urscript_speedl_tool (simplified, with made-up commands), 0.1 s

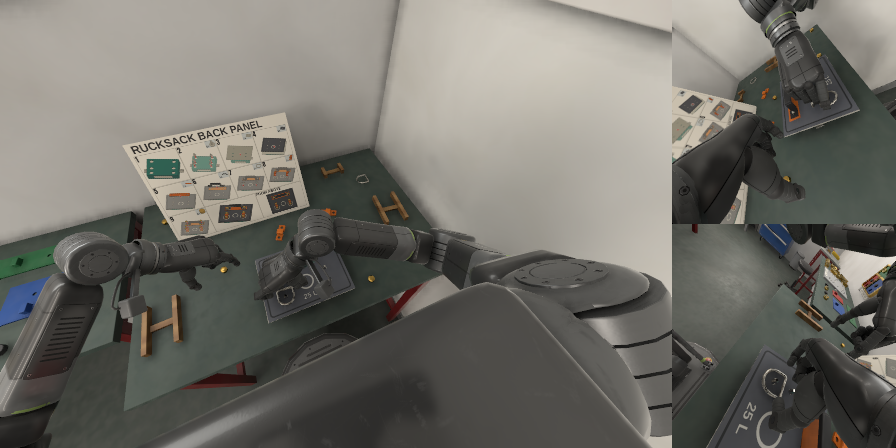R -128 557 181, 1 100 1, -94 1 -35, 33, tips 15 14 109, 15 80 110, 6 43 74, -10 41 64, -21 39 59. L -282 506 209, 0 100 0, -79 0 -62, 55, tips 15 1 125, 15 -94 126, 6 -44 74, -10 -40 66, -21 -39 59. Base. Head -23 55. Camera 1465, 0 82 57, 100 0 0

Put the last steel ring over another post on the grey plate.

right: speedl(in_tool([0.000, 0.000, 0.000, 0.00, 0.00, 0.00]), a=5)
right: rq_move(168)
right: set_thumb([0.000, 0.000, 0.000])
right: set_index([0.000, 0.000, 0.000])
right: set_middle([0.000, 0.000, 0.000])
right: set_ring([0.000, 0.000, 0.000])
right: set_little([-0.002, -0.002, 0.011])
left: speedl(in_tool([0.000, 0.000, 0.000, 0.00, 0.00, 0.00]), a=5)
left: rq_move(109)
left: set_thumb([0.000, 0.000, 0.000])
left: set_index([0.000, 0.000, 0.000])
left: set_middle([0.000, 0.000, 0.000])
left: set_ring([0.000, 0.000, 0.000])
left: set_little([0.000, 0.000, 0.000])
set_base([0.000, 0.000, 0.00])
set_head([0.00, 0.00])
